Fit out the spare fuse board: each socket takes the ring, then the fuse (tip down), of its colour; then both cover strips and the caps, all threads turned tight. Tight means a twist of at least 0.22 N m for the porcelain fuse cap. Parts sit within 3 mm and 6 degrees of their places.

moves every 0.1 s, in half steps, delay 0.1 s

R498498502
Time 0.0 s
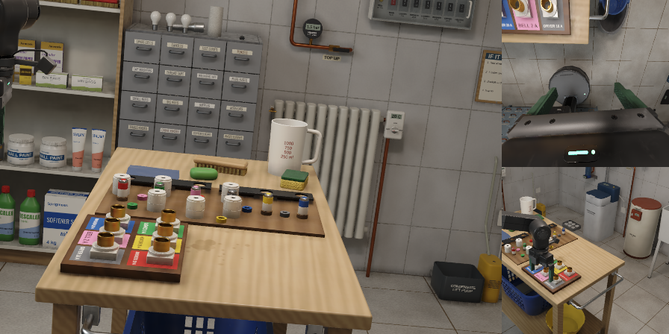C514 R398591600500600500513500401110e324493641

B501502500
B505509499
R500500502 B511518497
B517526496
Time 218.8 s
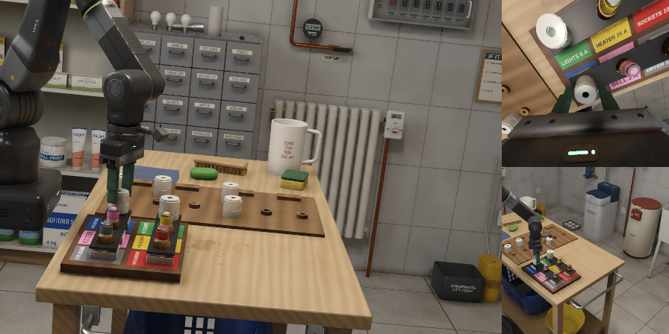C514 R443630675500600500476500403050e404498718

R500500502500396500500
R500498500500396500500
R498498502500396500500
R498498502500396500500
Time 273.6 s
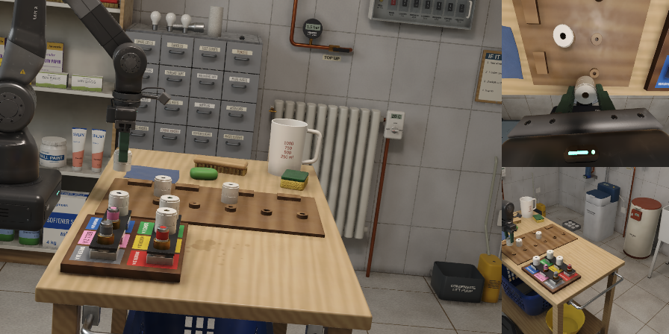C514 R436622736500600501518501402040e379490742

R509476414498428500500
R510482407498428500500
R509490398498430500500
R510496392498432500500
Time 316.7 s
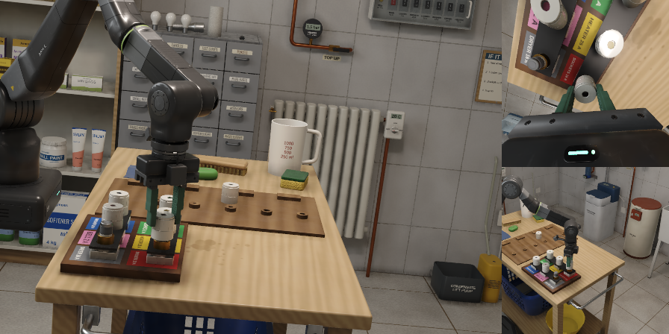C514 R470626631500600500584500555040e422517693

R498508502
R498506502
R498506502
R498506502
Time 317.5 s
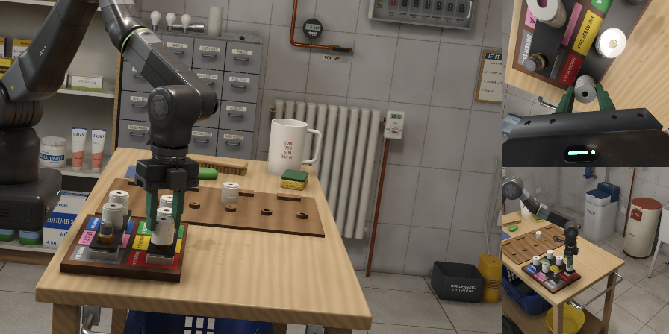C514 R470628631500600500585500553040e423518692

R498504504500588500500
R498504504500600500500
R498504504500608500500
R498504504500610500500
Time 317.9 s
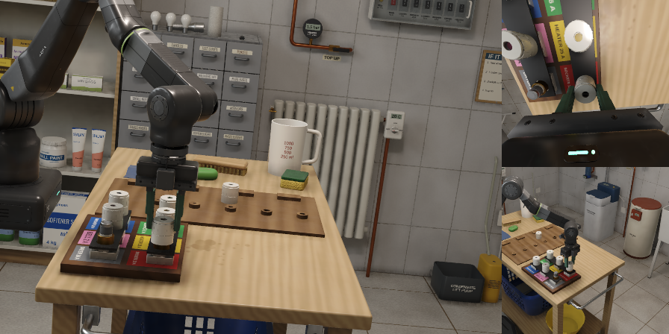C514 R470628631500600500600500490040e423518692

R498504504500610500500
R498504504500608500500
R498504504500608500500
R498504504500608500500
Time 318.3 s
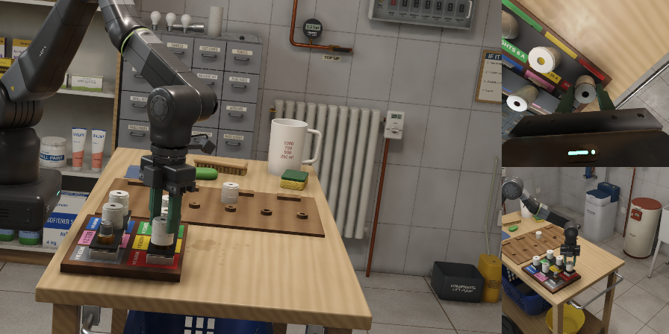C514 R470628631500600500563500422040e423518692

R498504504500610500500
R498504504500610500500
R498504504500608500500
R498504504500608500500
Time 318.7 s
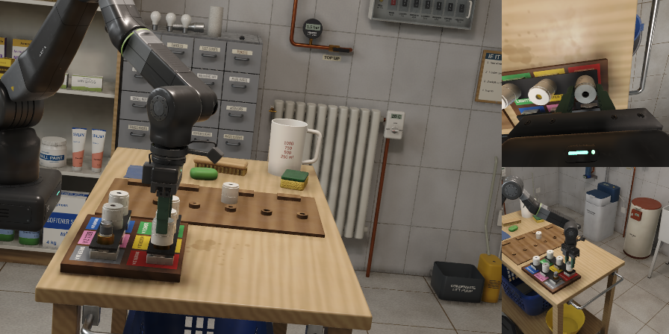C514 R470628631500600500488500401040e423518692

R498504504500610500500
R498504504500610500500
R498504504502610500500
R498504504502608500500
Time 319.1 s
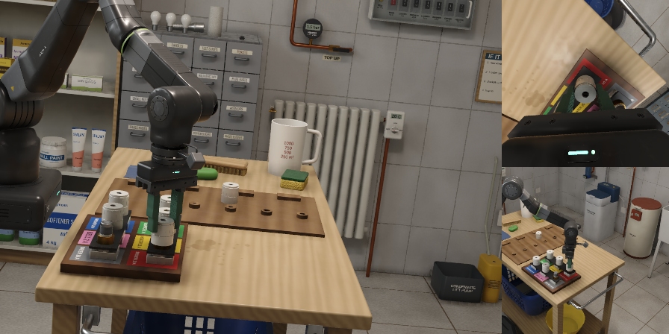C514 R470628631500600500421500439040e423518692

R498504504500608500500
R498504504500610500500
R498504504500610500500
R498504504500608500500
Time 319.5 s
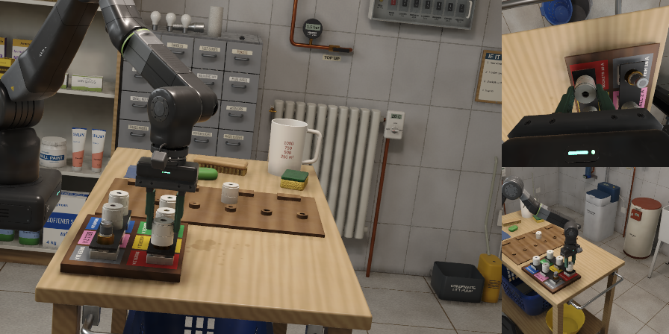C514 R470628631500600500401500513040e423518692

R498502504500608500500
R498502504500610500500
R498502504500610498500
R498502504500608498500
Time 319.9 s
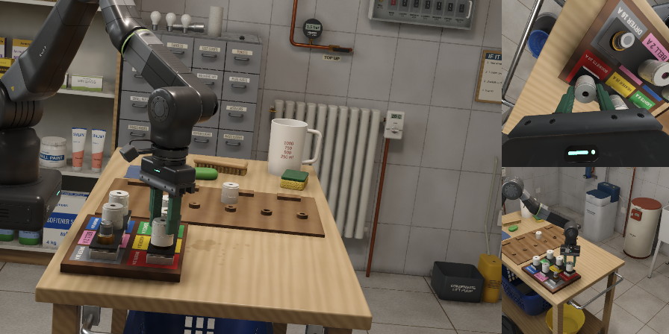C514 R470629631500600500440500580040e423518692

R498502504500608500500
R498502504500608500500
R498502504500596500500
R498502504500578500500
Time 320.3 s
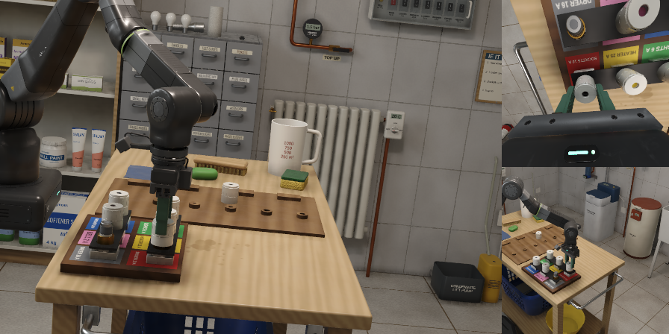C514 R470629631500600500513500599040e423518692

R498502504500548500500
hold
hold
hold
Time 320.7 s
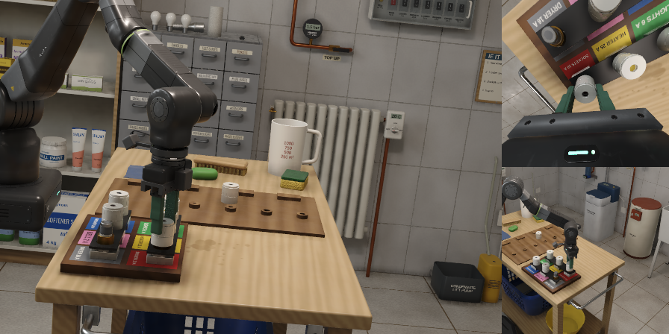C514 R470629631500600500540500592040e423518692

R498498502
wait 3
R498500502500502500510
R498502504500500500500
R498502504500474500500
R498502504500444500500
R498502504500418500500
